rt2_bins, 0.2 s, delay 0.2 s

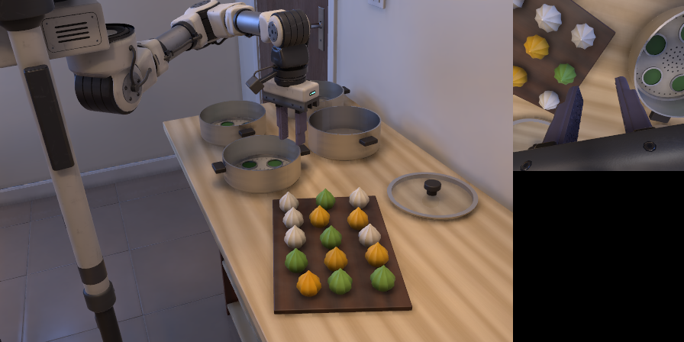R 566 -146 168, 0 -1 -100, -35 94 -1, 36. Base. Camera 94 -1033 644, 35 80 -48, 90 -43 -6

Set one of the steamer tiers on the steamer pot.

0 140 147 106 127 129 140 172 128 128 128
